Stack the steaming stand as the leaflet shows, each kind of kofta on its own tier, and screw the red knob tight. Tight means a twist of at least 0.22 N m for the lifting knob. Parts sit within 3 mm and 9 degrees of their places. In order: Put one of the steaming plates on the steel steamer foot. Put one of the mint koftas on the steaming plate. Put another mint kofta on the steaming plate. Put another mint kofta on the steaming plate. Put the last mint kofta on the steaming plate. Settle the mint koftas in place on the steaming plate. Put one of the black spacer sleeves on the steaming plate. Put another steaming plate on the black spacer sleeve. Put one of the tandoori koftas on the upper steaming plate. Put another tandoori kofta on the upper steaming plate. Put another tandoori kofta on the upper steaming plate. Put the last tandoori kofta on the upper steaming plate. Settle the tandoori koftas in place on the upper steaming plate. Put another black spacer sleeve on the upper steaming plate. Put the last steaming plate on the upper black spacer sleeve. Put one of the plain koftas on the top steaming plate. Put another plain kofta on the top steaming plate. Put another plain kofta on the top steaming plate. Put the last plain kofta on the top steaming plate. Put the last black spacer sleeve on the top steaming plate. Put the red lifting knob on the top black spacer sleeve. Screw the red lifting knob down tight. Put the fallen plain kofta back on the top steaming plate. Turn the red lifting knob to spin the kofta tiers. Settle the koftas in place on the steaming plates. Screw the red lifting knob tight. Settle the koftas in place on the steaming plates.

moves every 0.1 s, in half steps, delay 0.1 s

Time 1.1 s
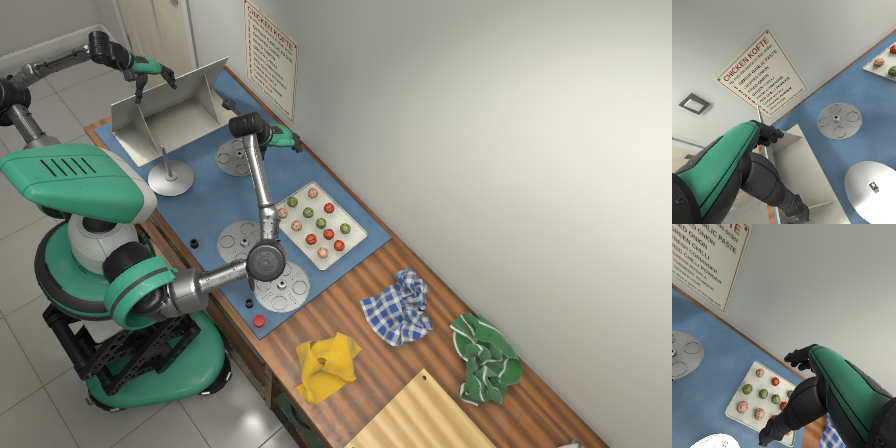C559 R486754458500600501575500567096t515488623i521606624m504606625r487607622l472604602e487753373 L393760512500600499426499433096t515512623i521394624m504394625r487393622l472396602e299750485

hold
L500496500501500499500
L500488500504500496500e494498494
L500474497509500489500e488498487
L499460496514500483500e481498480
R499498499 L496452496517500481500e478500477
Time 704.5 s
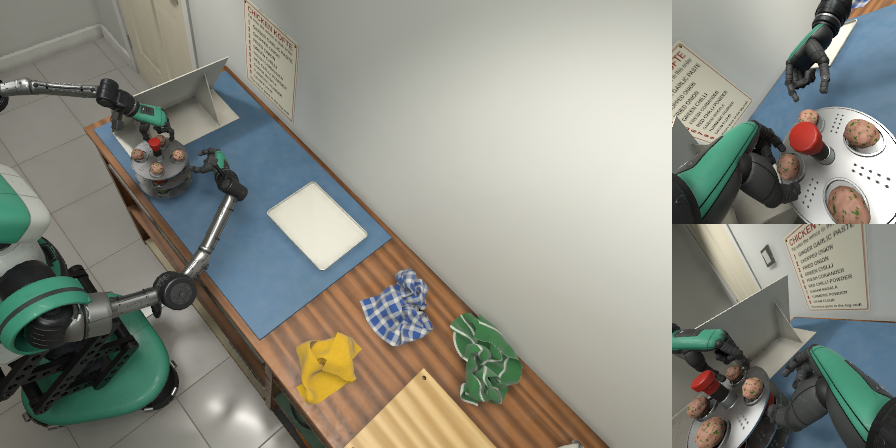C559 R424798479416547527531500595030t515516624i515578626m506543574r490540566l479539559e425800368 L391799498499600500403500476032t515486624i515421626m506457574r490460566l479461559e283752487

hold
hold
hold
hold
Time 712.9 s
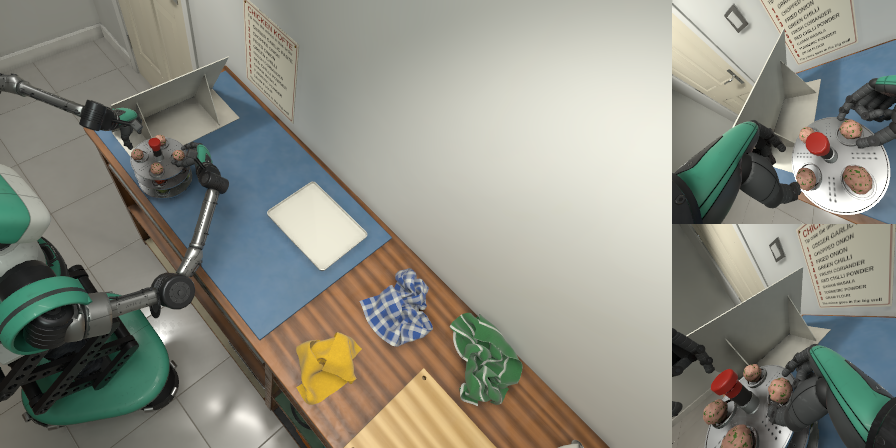C559 R409798484416547527531500595030t515516624i515578626m506543574r490540566l479539559e423802369 L378784484500600500485500401032t515486624i515421626m506457575r490460566l479461559e290734480

L496560490499480501500
L497560494e514510506
L499548499500496500500
L497526500
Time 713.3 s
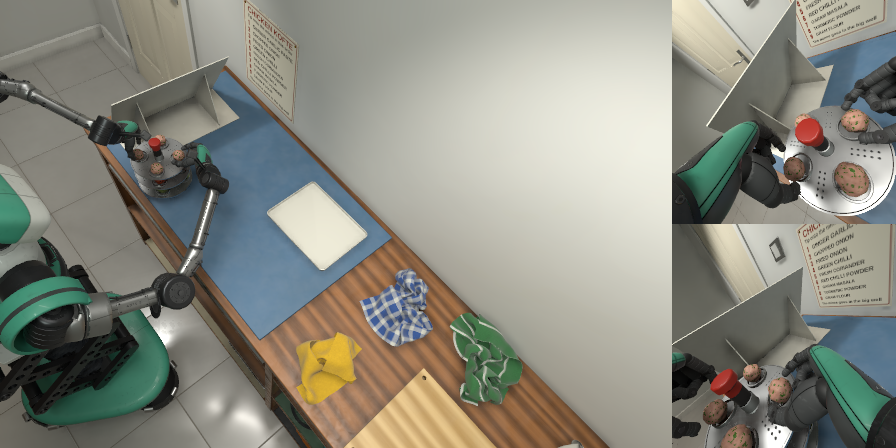C559 R409798484416547527531500595030t515516624i515578626m506543574r490540566l479539559e423802369 L377795482500600499499499400032t515486624i515421626m506457575r490460566l479461559e295735480

hold
hold
hold
hold
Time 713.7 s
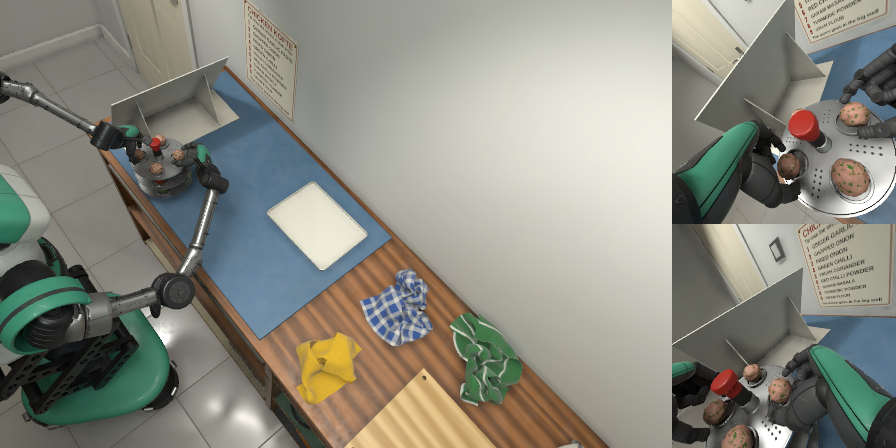C559 R409798484416547527531500595030t515516624i515578626m506543574r490540566l479539559e423802369 L376799482499600500500500400032t515486624i515421626m506457575r490460566l479461559e295736481

hold
hold
hold
hold
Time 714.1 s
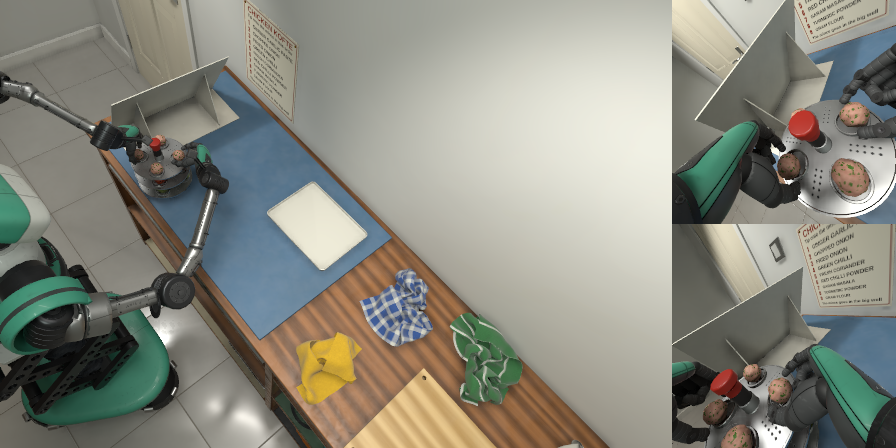C559 R409798484416547527531500595030t515516624i515578626m506543574r490540566l479539559e423802369 L376799482500600500500500400032t515486624i515421626m506457575r490460566l479461559e295736481

hold
hold
hold
hold
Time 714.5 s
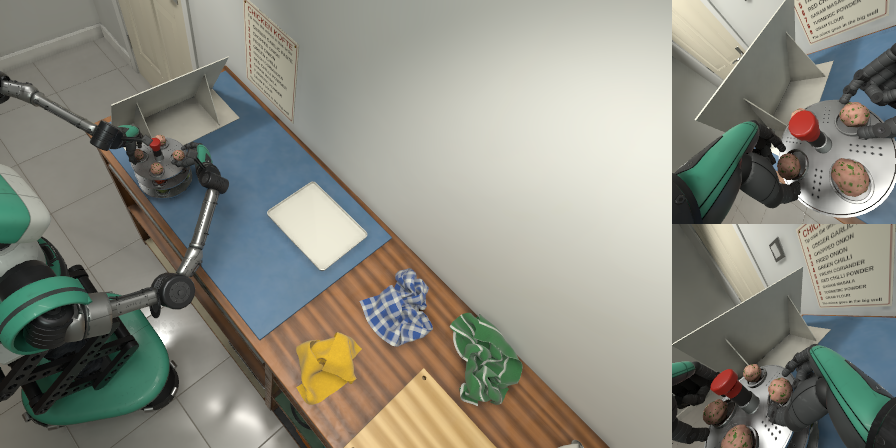C559 R409798484416547527531500595030t515516624i515578626m506543574r490540566l479539559e423802369 L376799482500600500500500400032t515486624i515421626m506457575r490460566l479461559e295736481

hold
hold
L501500499
hold
hold
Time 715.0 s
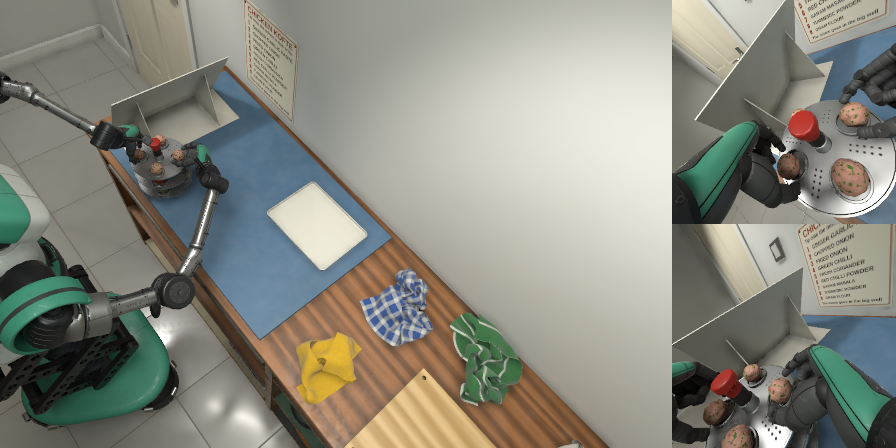C559 R409798484416547527531500595030t515516624i515578626m506543574r490540566l479539559e423802369 L377799482499600500500500400032t515486624i515421626m506457575r490460566l479461559e295736481

hold
Rt500505500i500494500 L500498500t500495500i500505500
hold
Rt500505500i500494500 Lt500495500i500506500
Rt500504500i500494500 Lt500496500i500506500
Rt500504500i500494500 L500500500t500496500i500506500
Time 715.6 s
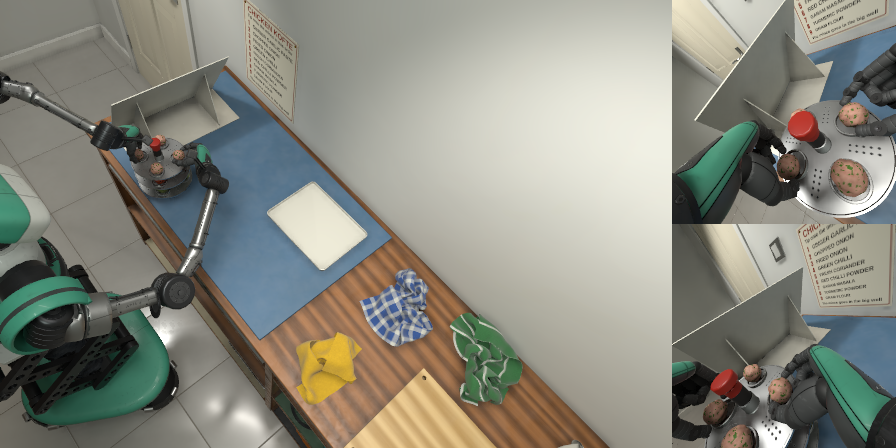C559 R409798484416547527531500595023t515520624i515572626m506543574r490540566l479539559e423802369 L377798482500600500500500400025t515481624i515426626m506457574r490460566l479461559e295736481

Rt500504500i500494500 Lt500496500i500506500
Rt500502500i500496499 Lt500496500i500502500
Rt500503499i500496498m500500498r500500498l500500498 Lt501497499i501505499m500500499r500500499
Rm501500497r500500497 Lm500500497r500500498l500500498
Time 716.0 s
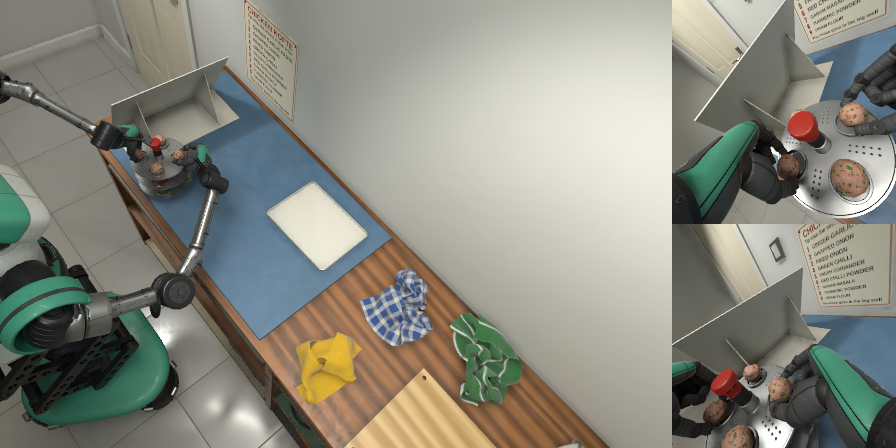C559 R409798484416547527531500595020t515521625i515569626m506543574r490540566l479539559e423802369 L377799482500600500500500400021t515479625i515430626m507457574r490460566l479461559e295736481

Ri500497499l500500497 Lt500495499i500507499r500500497
Rm500500497r500500497 Li500506499m500500497l500500497
hold
Lm500500498r500499498l501499499
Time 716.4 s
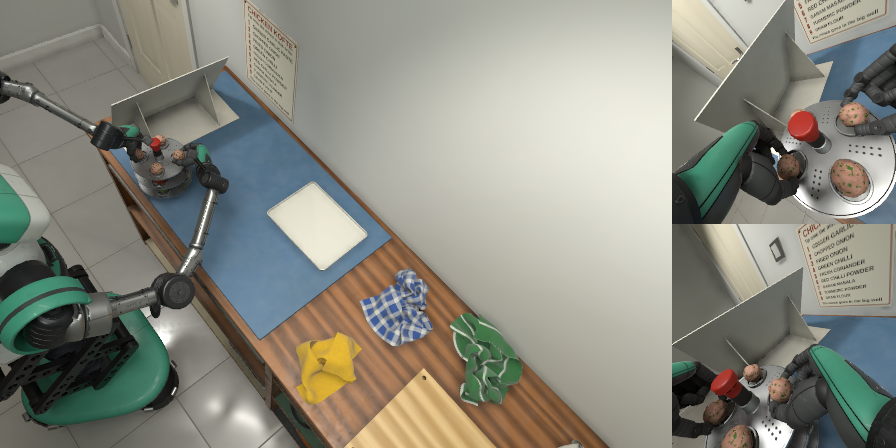C559 R409798484416547527530500595020t515521624i515569625m507543571r490540563l479539557e423802369 L377799482500600500500500400020t515479624i515431626m507457571r490460563l478461557e295736481

hold
hold
R500498500 L500498500
R500496500 L500496500
hold
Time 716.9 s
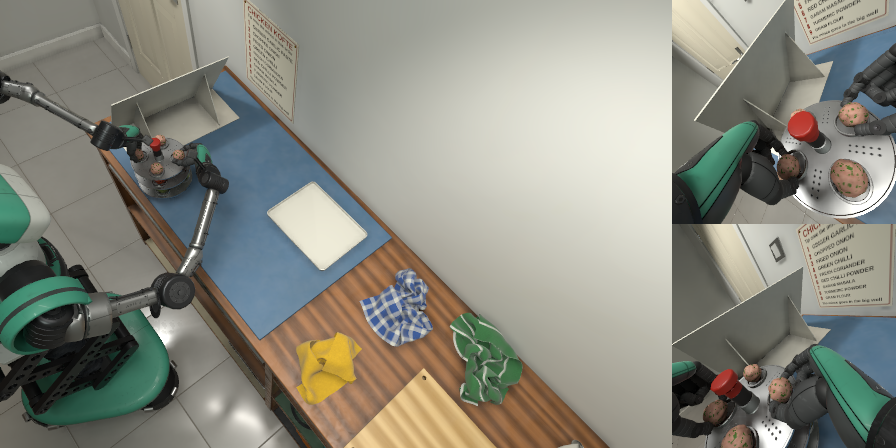C559 R409798484416547527531500595020t515521624i515569625m506543570r490540562l479539556e423802369 L377799482500600500500500400020t515479624i515431626m507457570r490459562l479460556e295736481

R496496501 L503496500
R493498501 L504496502
R491498503 L506498503
R493500501 L506500503
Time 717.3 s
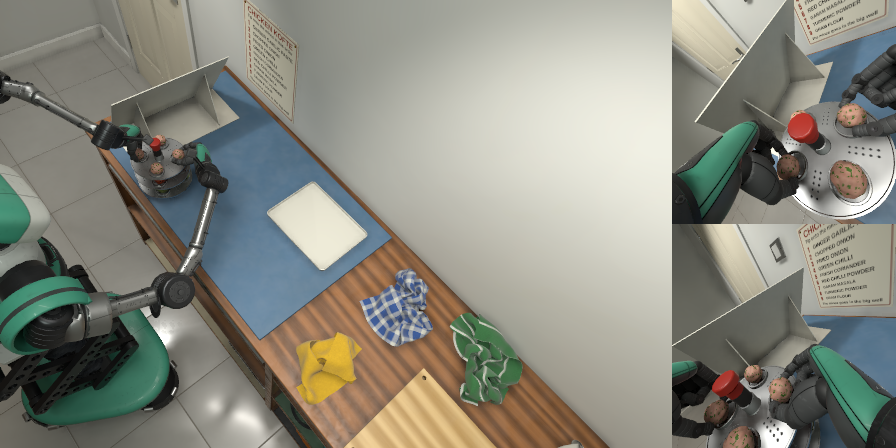C559 R409797484416547527531500595020t515522624i515569625m506543570r490540562l479539556e423802369 L377798482499600500500500400020t515479624i515431626m507457570r490459562l479460556e296736481

hold
R497502500
L500502500
hold
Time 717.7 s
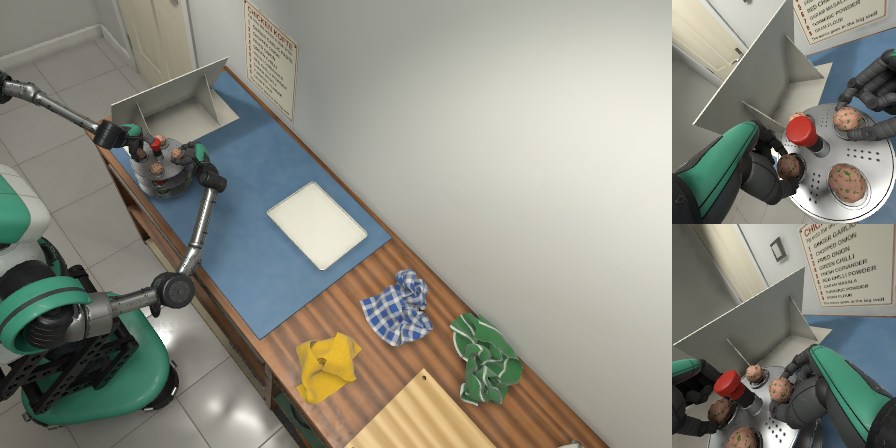C559 R408797485416547527531500595020t515522624i515569625m506543570r490540562l479539556e423802370 L378798483499600500500500400020t515479624i515431626m507457570r490459562l479460556e296736481

R500500500
hold
hold
Rt500502500 L499500499t500496499i500504499
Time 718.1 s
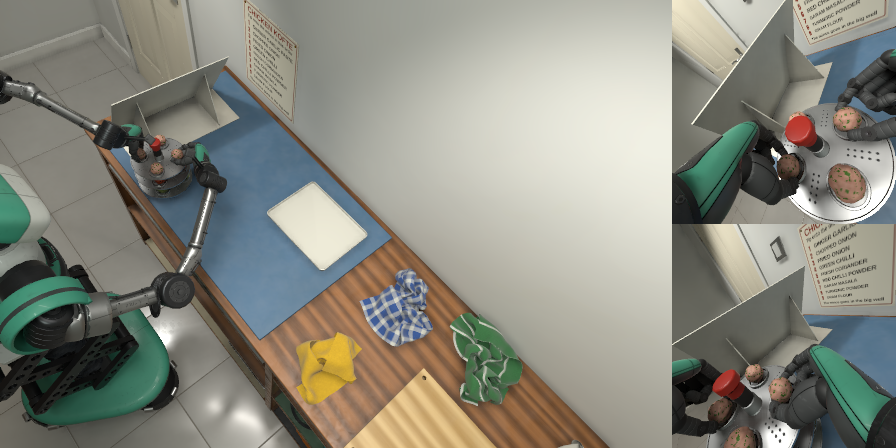C559 R408798485416547527531500595020t515522624i515569625m506543570r490540562l479539556e423803370 L378798483499600500500500400020t515479624i515431626m507457570r490459562l479460556e297736481

Rt500501500i500499500 Lt500499500i500501500
Rt500499500i500501500 Lt500501500i500499500
Rt500499500i500502500 Lt500501500i500499500
Rt500498500i500502500 Lt500502500i500498500
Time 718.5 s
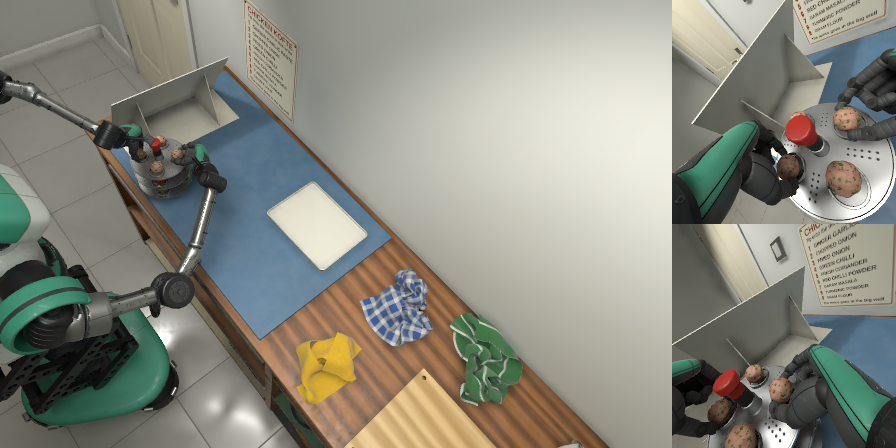C559 R408798485416547527531500595021t515521624i515570625m506543570r490540562l479539556e423803370 L378799483500600500500500400021t515480624i515430626m507457570r490459562l479460556e296736481

Rt500497500i500503500 Lt500503500i500497500
Rt500496500i500505500 Lt500505500i500493500m500500501r500500501
Rt500497500i500505500m500500502r500500502l500500502 Lt500506500i500492500m500500502r500500502l500500502
R499500499m500500503 Lt500503500m500500503
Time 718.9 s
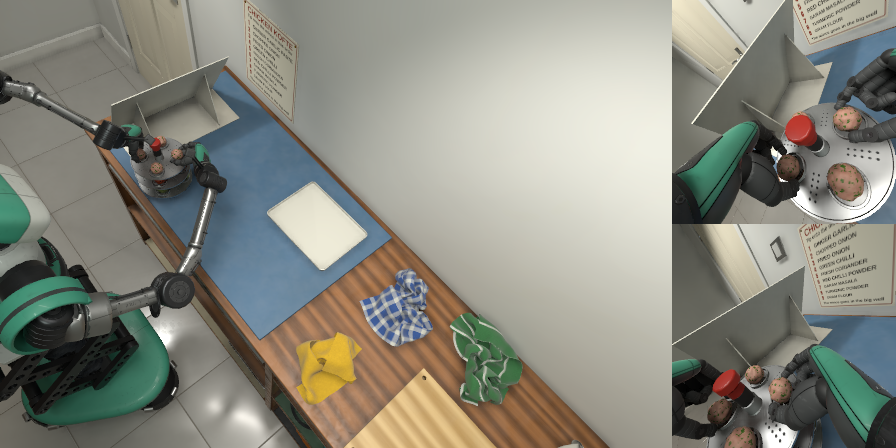C559 R408798485416547527531500595026t515518624i515574625m506543570r490540562l479539556e423803370 L378799483500600500500500400026t515483624i515426626m507457570r490459562l479460556e296736481

Rm500500504r500500502 Lm500500503r500500502
Rr500500502l500500502 Lr500500502l500501501
Rr500500502 Lm500500502
Ll500501501
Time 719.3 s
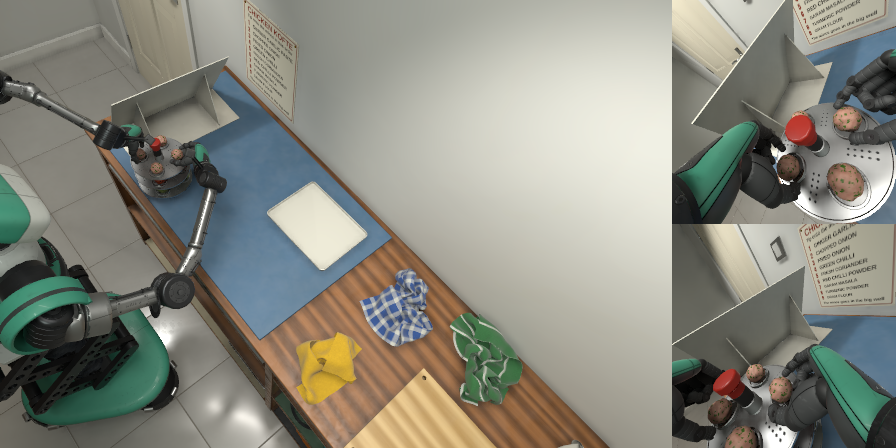C559 R408798485416547527531500595029t515516624i515577625m506543573r490540564l478539558e423803369 L378799483500600500500500400032t514486624i515420626m507457573r490459565l479460558e296736481

hold
hold
hold
R514498495 L500486500
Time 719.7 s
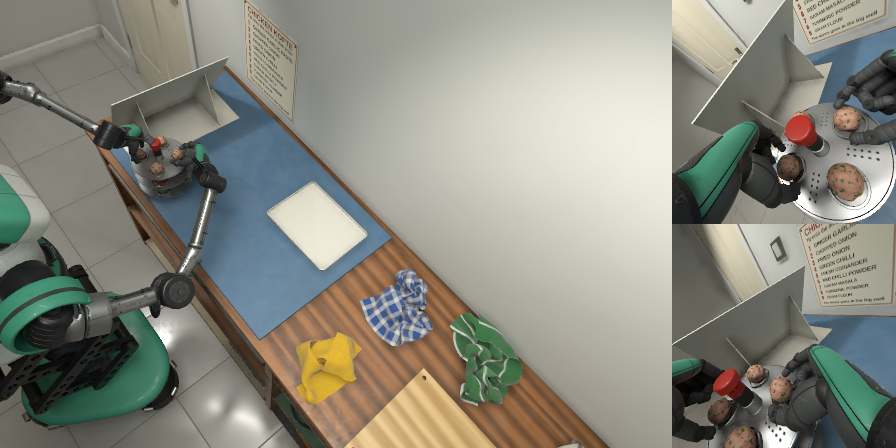C559 R408798485416547527531500595029t515516624i515577625m506543574r490540566l478539559e423803369 L378799483500600500500500400032t514486624i515420626m507457574r490459566l478461559e296736481

R531498489 L500472500
R547498485 L500454500
R550502483 L501446499
R548506484500500503500 L503442500e493480487
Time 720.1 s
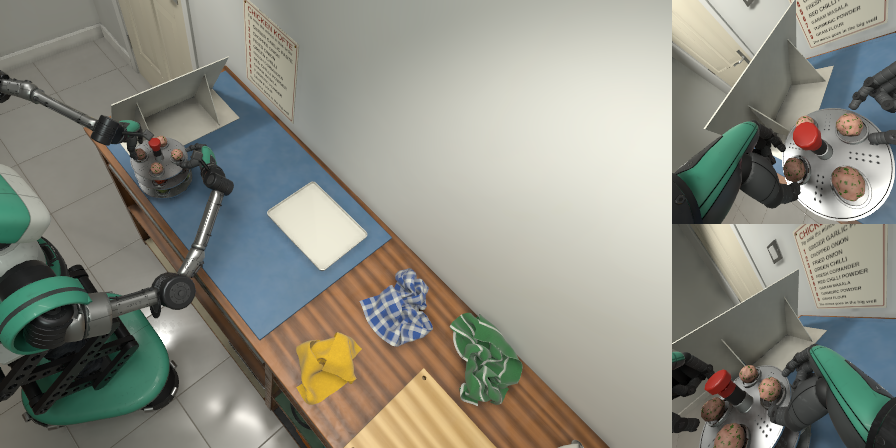C559 R414798483416547527531500595029t515516624i515577625m506543574r490540566l478539559e424802369 L378792483500600500500500400032t514486624i515420626m507457574r490459566l478461559e296735480

R544512488503498506500 L503444500e497478486
R533522494504494510500 L506442503e499480487
R520530500504492516500 L508442506
R510538504504492518500 L508454506
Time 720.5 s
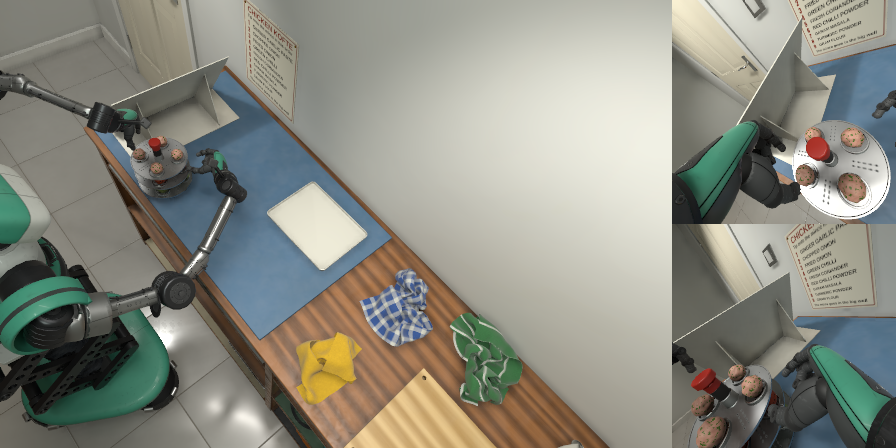C559 R422801480413542526528499596029t515516624i515577625m506543574r490540566l478539559e424801369 L379781483500600500500500400032t514486624i515420626m507457574r490459566l478461559e295731478

R505538509504492518500 L510464504
R501538510505492517500 L506480503
R496534510505494517500
R479528509504494513500
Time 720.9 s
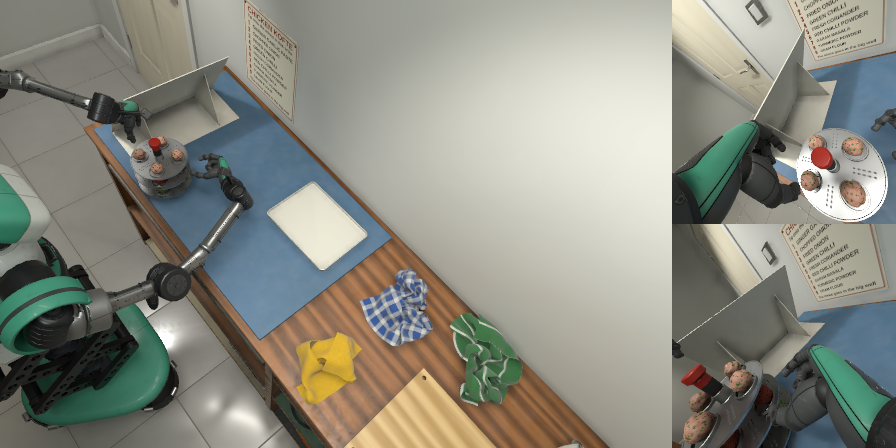C559 R423808482407529522523500597029t515516624i515577625m506543574r490540566l478539559e420802375 L381775484499600500500500400032t514486624i515420626m507457574r490459566l478461559e297729476

R463516511501496507500
R450508512500498503500
R449502510
R453500509
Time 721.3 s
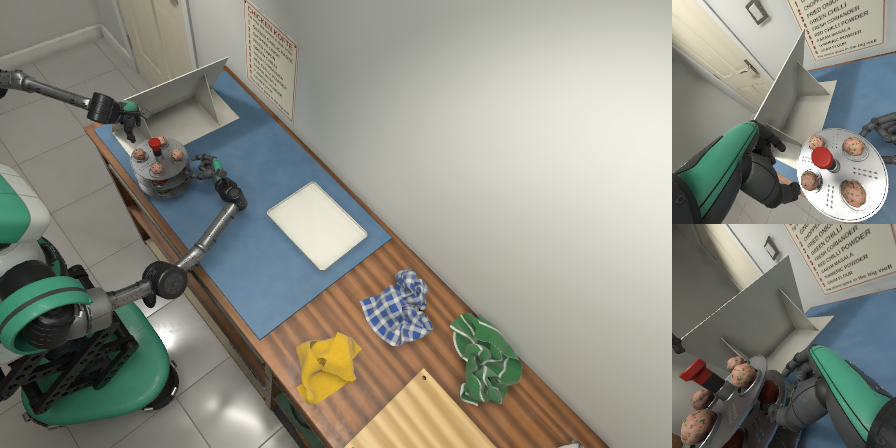C559 R415811484405525520520500598029t515516624i515577625m506543574r490540566l478539559e416804377 L381775484500600500500500400032t514486624i515420626m507457574r490459566l478461559e296729476

R460498508 L500498500
R476498504
R490500501
hold
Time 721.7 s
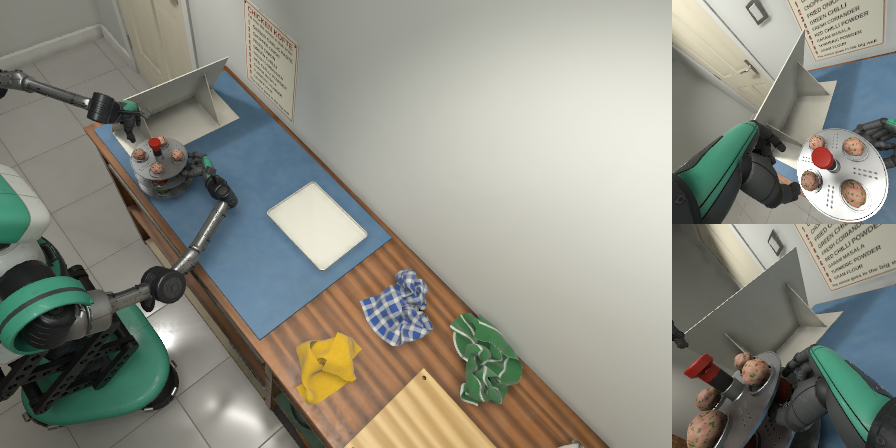C559 R408811485405525520521500598029t515516624i515577625m506543574r490540566l478539559e415809376 L381775484500600500500500400032t514486624i515420626m507457574r490459566l478461559e296729476

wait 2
Rt500505500i500495500
hold
Rt500505500i500495500
Rt500504500i500495500
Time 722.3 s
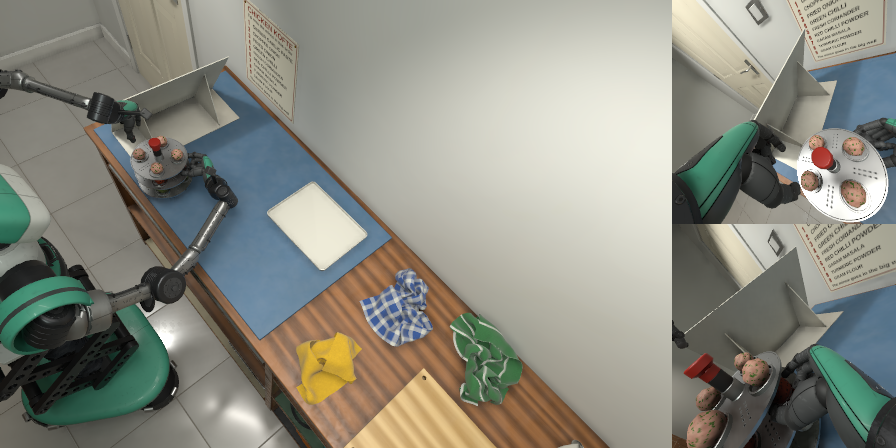C559 R409811485405525520521500598024t515519624i515574625m506543574r490540566l478539559e415809376 L381775484500600500500500400032t514486624i515420626m507457574r490459566l478461559e296729476

Rt500504500i500495500
Rt500499500i500495500
Rt500502500i500498500
Rt500504499i500497499m500500498r500500498l501500498
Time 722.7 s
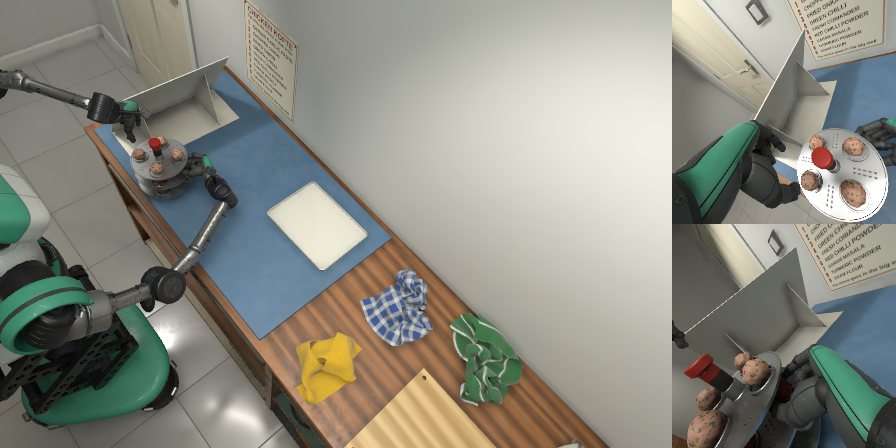C559 R409811485405525520521500598021t515521625i515570626m506543574r490540566l478539559e415809376 L381775484500600500500500400032t514486624i515420626m507457574r490459566l478461559e296729476

Rt500506499i500497499m500500497r500500497
Ri500496499l500500497
Rm500500498r500501498
hold
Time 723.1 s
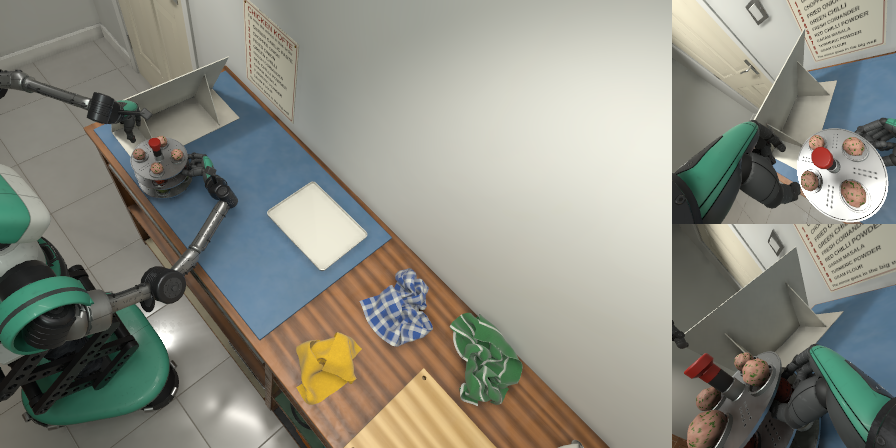C559 R409811485405525520521500598020t515522624i515570625m506543571r490540563l479539557e415809376 L381775484500600500500500400032t514486624i515420626m507457574r490459566l478461559e296729476

Rm500500499
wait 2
R500498500
hold
R500496500
R499498499
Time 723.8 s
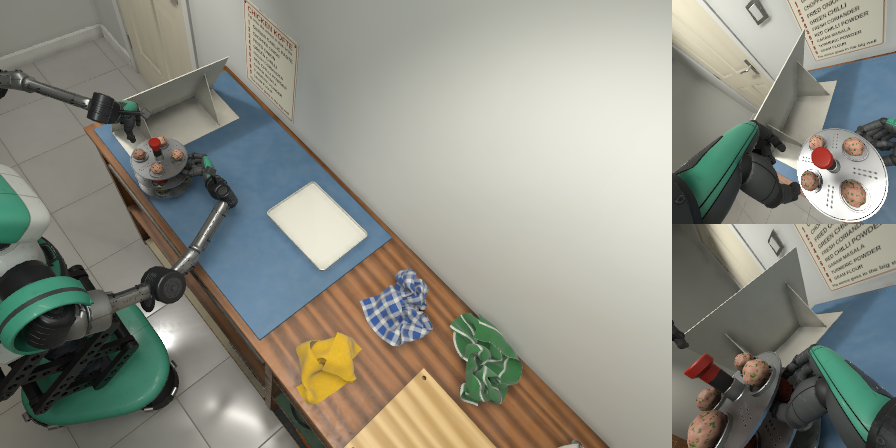C559 R409811485405525520521500598020t515522624i515570625m506543570r490541562l478539556e415809376 L381775484500600500500500400032t514486624i515420626m507457574r490459566l478461559e296729476

R497498497
R497500494
R497498494
hold
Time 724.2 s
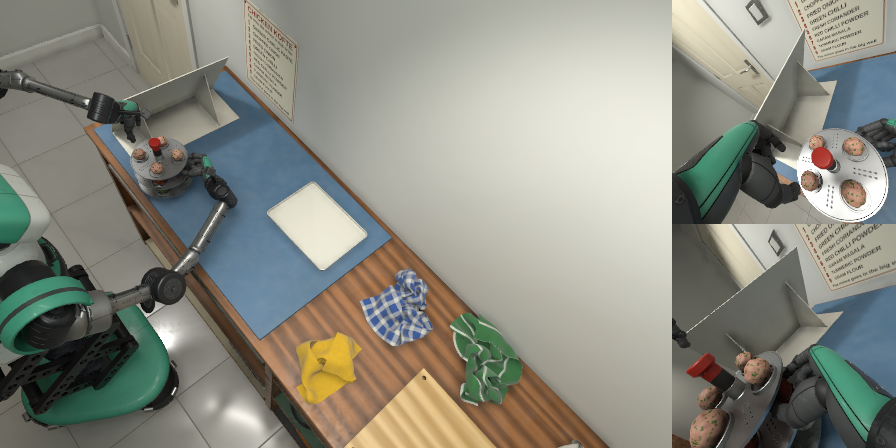C559 R408811485405525520521500598020t515522624i515570625m506543570r490541562l478539556e415809375 L381775484500600500500500400032t514486624i515420626m507457574r490459566l478461559e296729476

R497500500
hold
hold
R500500500
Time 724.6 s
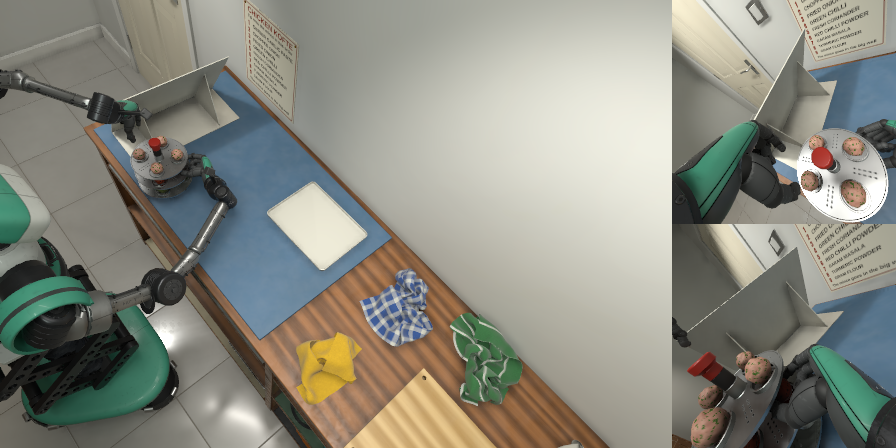C559 R408811485405525520521500598020t515522624i515570625m506543570r490541562l478539556e415810375 L381775484500600500500500400032t514486624i515420626m507457574r490459566l478461559e296729476

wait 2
R499500499t500503500i500497500
Rt500501500i500499500
Rt500499500i500501500
hold
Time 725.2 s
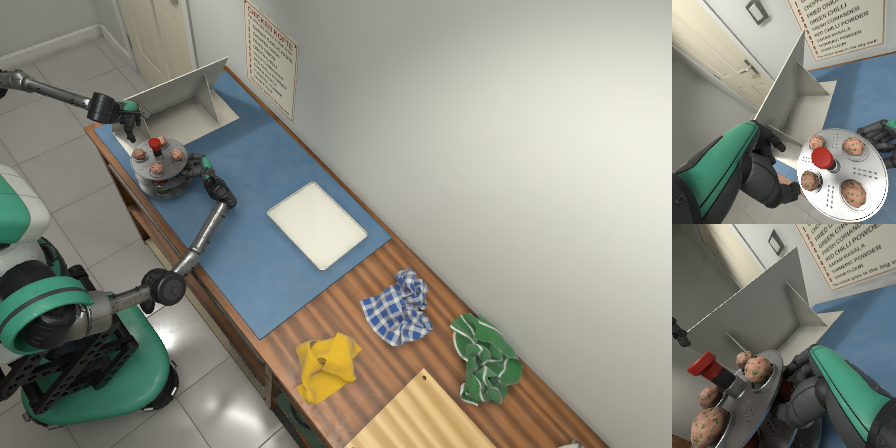C559 R408811485405525520521500598020t515522624i515570626m506543570r490541562l478539556e415810375 L381775484500600500500500400032t514486624i515420626m507457574r490459566l478461559e296729476

Rt500498500i500502500
Rt500497500i500502500
Rt500495500i500506500m500500501r500500501l500500501
Rt500497500i500505500m500500502r500500502l500500502
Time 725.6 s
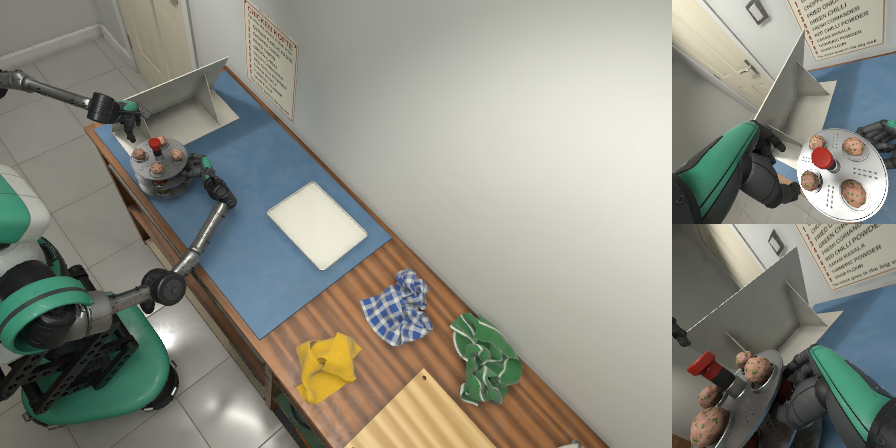C559 R408811485405525520521500598024t515519624i515573626m506543570r490541562l478539556e415810375 L381775484500600500500500400032t514486624i515420626m507457574r490459566l478461559e296729476

Rm500500503
Rm500500503r500500502l501500502
hold
Rr500499501
Rr500499501l500500501
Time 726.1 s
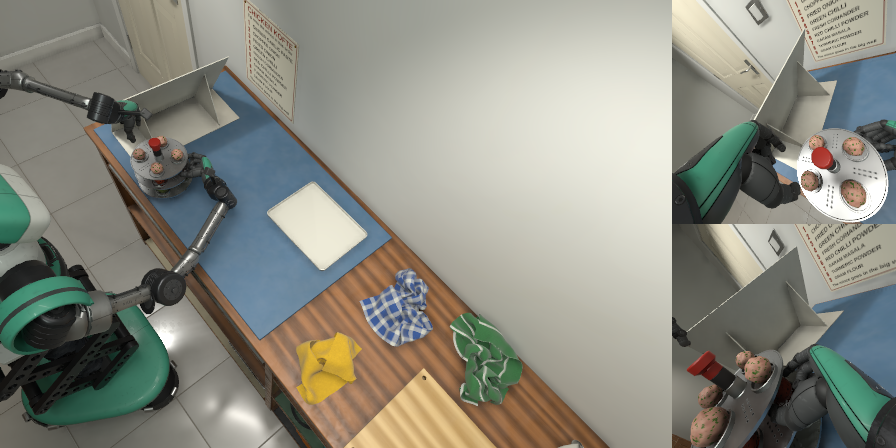C559 R408811485405525520521500598029t514517624i515577626m506543574r490540565l479539559e415810375 L381775484500600500500500400032t514486624i515420626m507457574r490459566l478461559e296729476

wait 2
R518500496
R537500492
R550500488
R551502490
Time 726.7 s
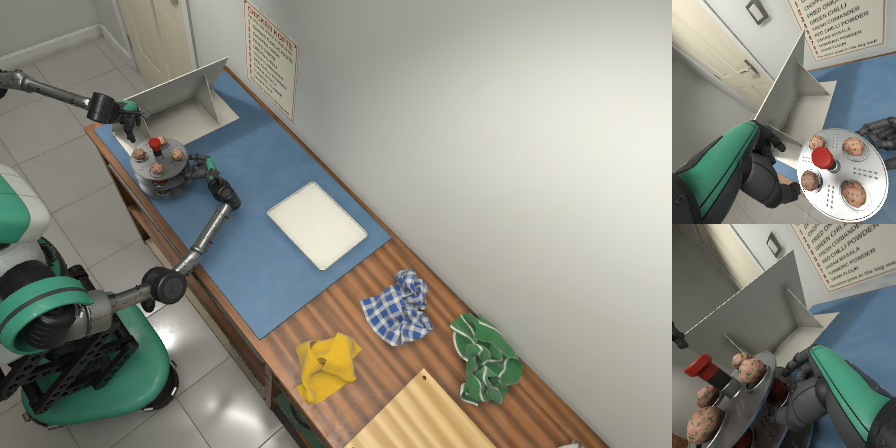C559 R412811484405524520521500598029t514517624i515577626m506543574r490540566l479539560e415809375 L381775484500600500500500400032t514486624i515420626m507457574r490459566l478461559e296729476

R550512491499500496500m500500501
R547520494499500493500
R537532495499500493500
R524540496499500496500
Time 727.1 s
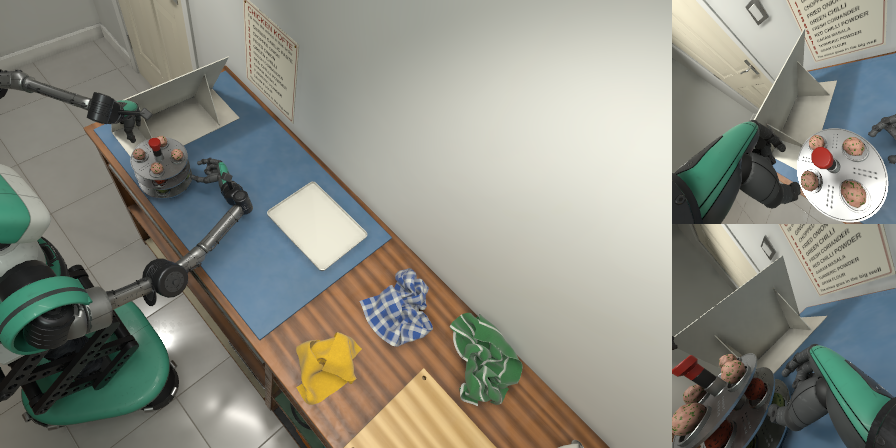C559 R422815482406527520521500598029t514517624i515577626m506543574r490540566l479539560e417802378 L381775484500600500500500400032t514486624i515420626m507457574r490459566l478461559e296729476

R511544497
R506538500500500497500
R501524501
hold
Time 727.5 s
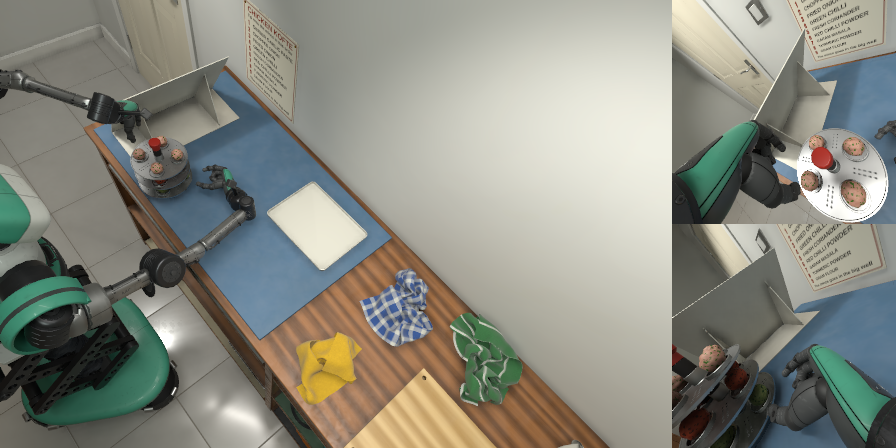C559 R425823482406529520520500598029t514517624i515577626m506543574r490540566l479539560e415797383 L381775484499600500500500400032t514486624i515420626m507457574r490459566l478461559e296729476

hold
hold
hold
R490502501499502499500
R476504501
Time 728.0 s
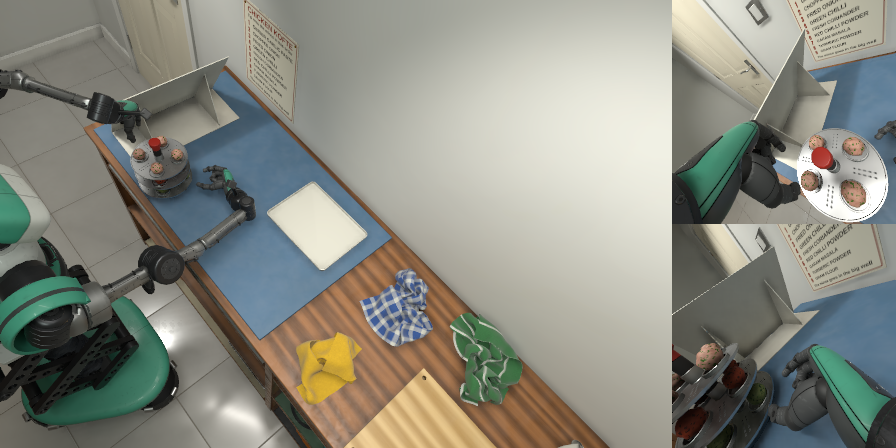C559 R425823482406529520520500598029t514517624i515577626m506543574r490540566l479539560e414795385 L381775484500600500500500400032t514486624i515420626m507457574r490459566l478461559e296729476

R466504499499502499500
R465500501499502499500e506544463
R466500502
R467502504500502500500
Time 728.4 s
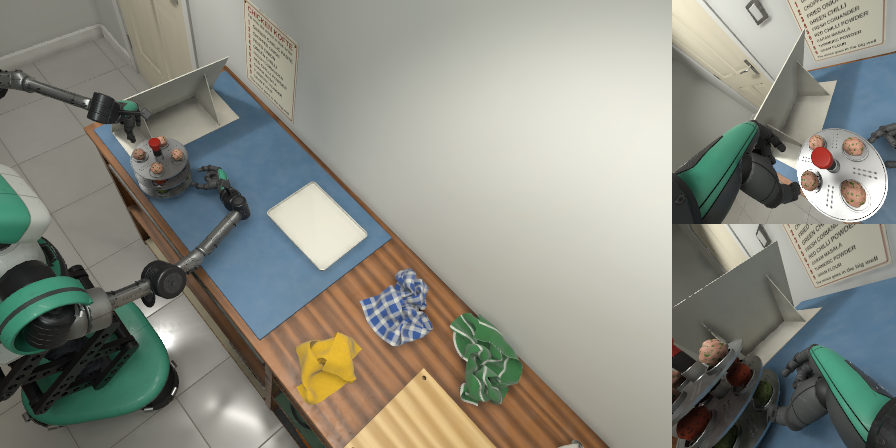C559 R419824482407531521522500598029t514517624i515577626m506543574r490540566l479539560e415806377 L381775484500600500500500400032t514486624i515420626m507457574r490459566l478461559e296729476

R467500506
R467500506
R470500506
R474500505
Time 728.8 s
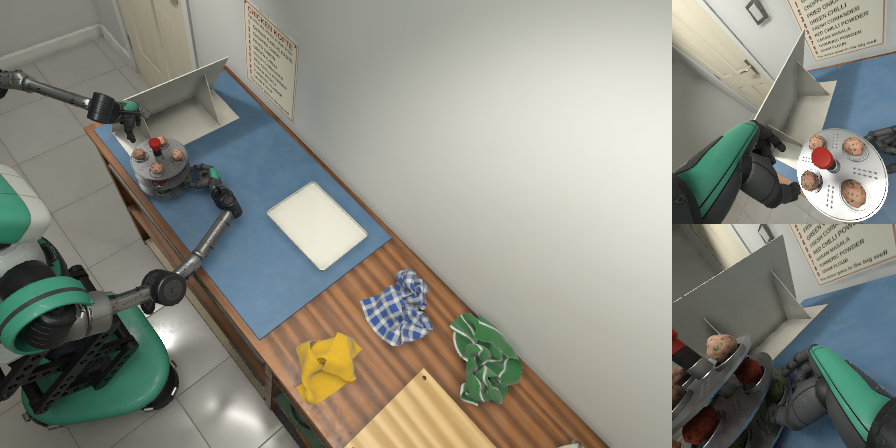C559 R413824483407531522523500597029t514517624i515577626m506543574r490540566l479539560e415811374 L381775484500600500500500400032t514486624i515420626m507457574r490459566l478461559e296729476

R483498502
hold
R500500500
hold
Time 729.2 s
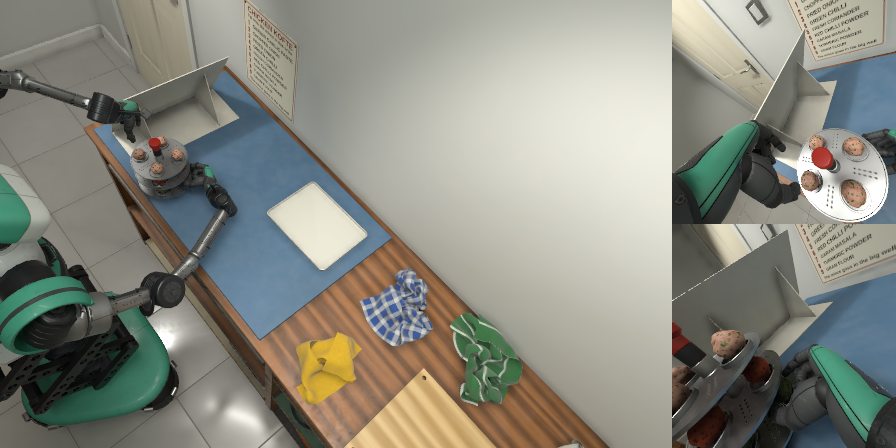C559 R409824484407531522523500597029t514517624i515577626m506543574r490540566l479539560e414812373 L381775484500600500500500400032t514486624i515420626m507457574r490459566l478461559e296729476

hold
hold
R500498500
R501498501
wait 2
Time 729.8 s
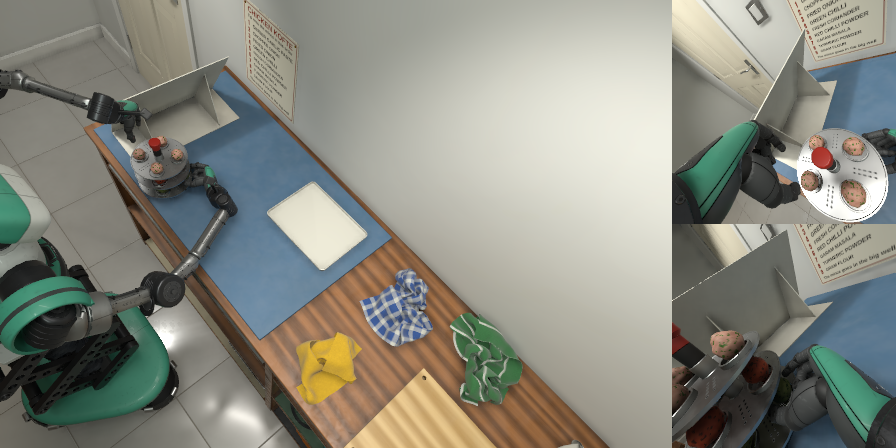C559 R410824484407531522523500597029t514517624i515577626m506543574r490540566l479539560e414812374 L381775484500600500500500400032t514486624i515420626m507457574r490459566l478461559e296729476

hold
Rt500505500i500495500
hold
Rt500505500i500494500
Rt500504500i500494500
Rt500499500i500494500
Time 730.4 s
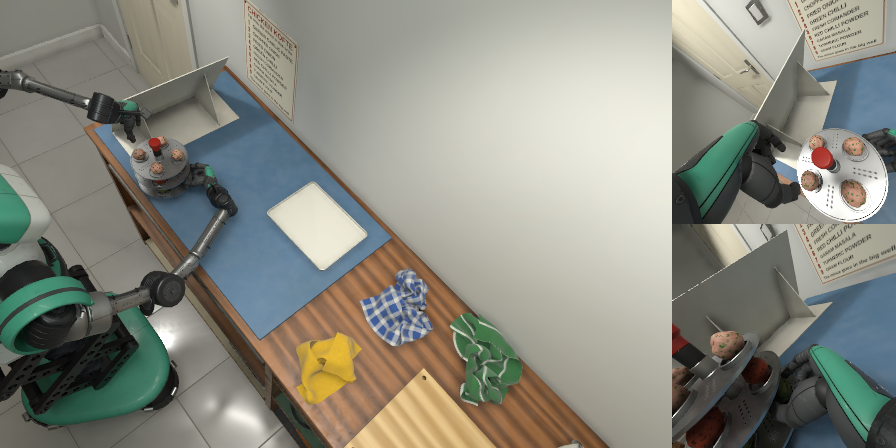C559 R410824484407531522523500597022t515521624i515573626m506543574r490540566l479539560e414812374 L381775484500600500500500400032t514486624i515420626m507457574r490459566l478461559e296729476

Ri500494500
Rt501504499i501496499m500500499l500500499
Rt501506499m500500497r500500498l500500498
Rt501508499i500497499l500500497
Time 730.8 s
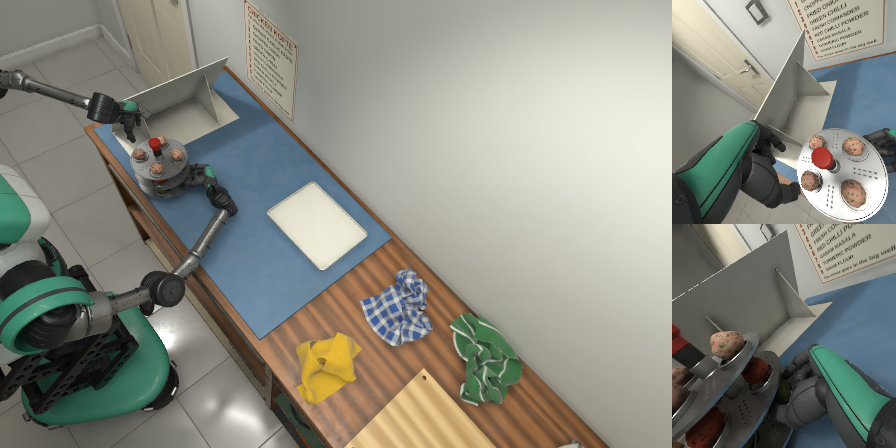C559 R410824484407531522523500597021t515520624i515568626m506543574r490540566l479539560e414812374 L381775484500600500500500400032t514486624i515420626m507457574r490459566l478461559e296729476

Rm500500497r500500497
Rt500505499
Rm500501498r499501498l501501499
hold
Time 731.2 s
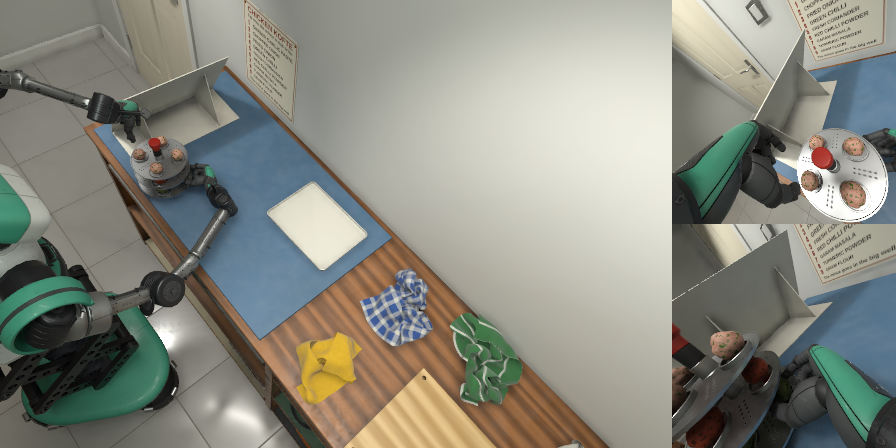C559 R410824484407531522523500597019t515522624i515570626m506543571r491540563l478539557e414812374 L381775484500600500500500400032t514486624i515420626m507457574r490459566l478461559e296729476

hold
hold
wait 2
R500498500
hold
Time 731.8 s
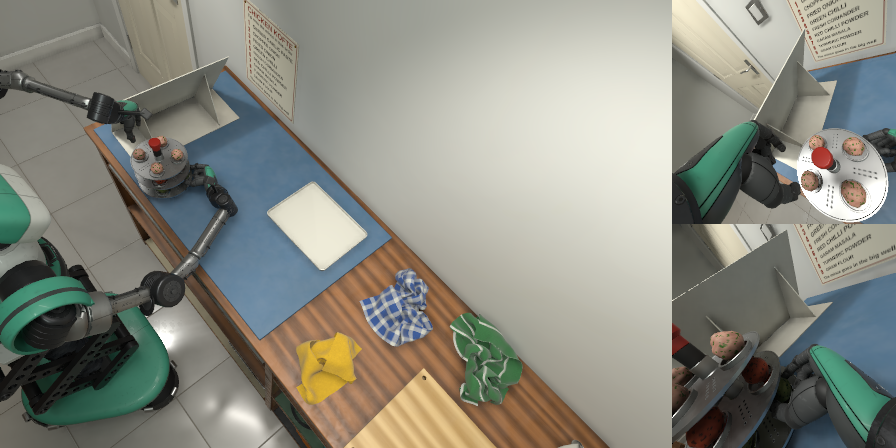C559 R410824484407531522523500597020t515522624i515570626m506544569r490541562l479540556e414812374 L381775484500600500500500400032t514486624i515420626m507457574r490459566l478461559e296729476

R497496500
hold
R494498500
R494498500
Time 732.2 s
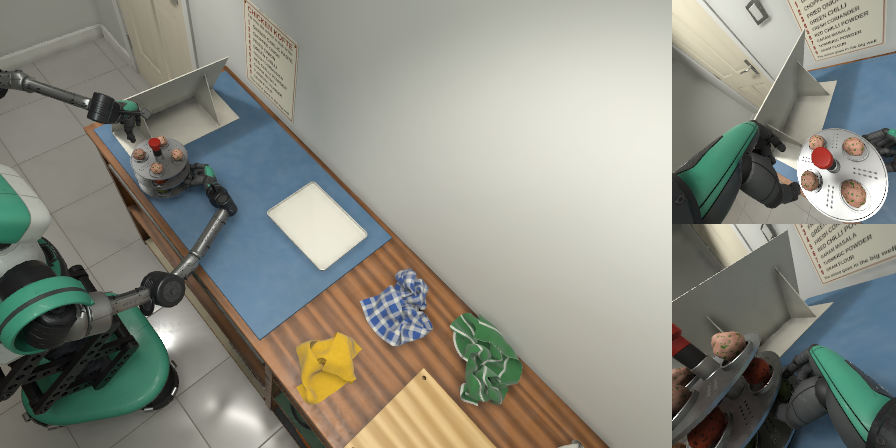C559 R409824484407531522523500597020t515522624i515570626m506544569r490541562l479540556e414812374 L381775484500600500500500400032t514486624i515420626m507457574r490459566l478461559e296729476

R492500500
hold
hold
hold
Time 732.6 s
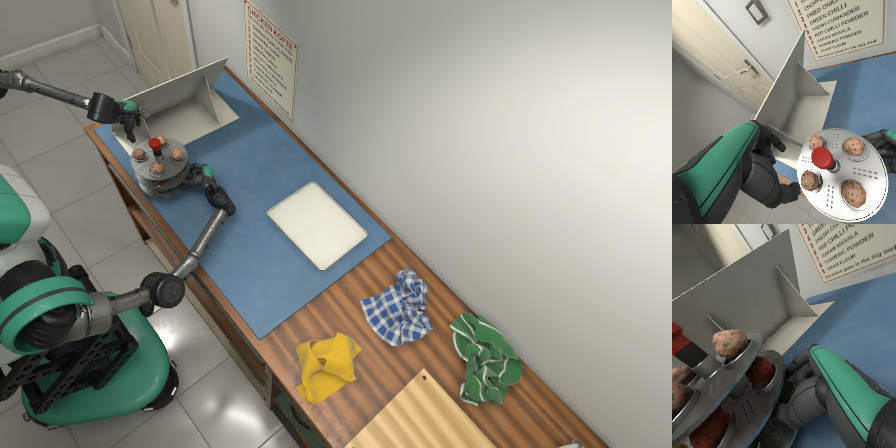C559 R408824485407531522523500597020t515522624i515570626m506544569r490541562l479540556e414813373 L381775484500600500500500400032t514486624i515420626m507457574r490459566l478461559e296729476

R500500500
hold
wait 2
Rt500503500
Rt500501500i500499500
